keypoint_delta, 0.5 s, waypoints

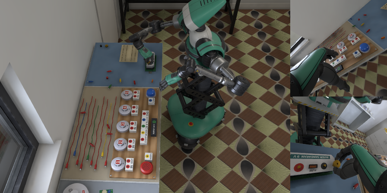R -29 1480 1581, 0 100 0, 83 0 -56, 18, tips 15 31 124, 23 64 125, 6 63 125, -10 43 56, -22 42 51. L 112 1318 1176, 0 100 0, 100 0 -5, 96, tips 15 12 123, 21 -106 124, 4 -106 125, -13 -107 122, -28 -104 102. Base. Camera 1563, -3 77 64, 100 4 0

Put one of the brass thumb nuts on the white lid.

R500513500512500494488500510t501515495i499492497m500493497r500500500l500500500 B500500500
